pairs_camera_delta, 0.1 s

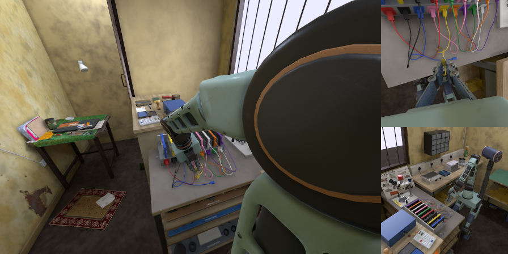R 23 185 577, 26 71 65, 87 -46 15, 11. Base. Camera 1391, 0 -88 -48

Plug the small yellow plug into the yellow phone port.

position x=-45 y=-15 z=+16 rotation rx=+4.5 ry=+9.0 rz=-16.9 grip=-11 | base forward=+0 left=+0 turn_left=+0.0
